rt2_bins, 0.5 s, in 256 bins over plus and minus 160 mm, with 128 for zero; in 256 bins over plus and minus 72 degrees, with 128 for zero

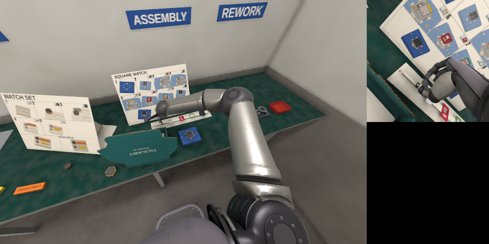R 608 -40 66, 0 7 -100, 100 2 0, 0, tips 15 29 90, 16 46 92, 5 38 54, -8 35 48. Base. Head -19 51. Camera 124 -25 615, 60 -20 -78, -32 -95 0

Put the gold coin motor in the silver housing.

0 70 59 130 128 128 137 255 128 128 128 128 128 128 128 128 128 128 128 128 128 128 128 128 128
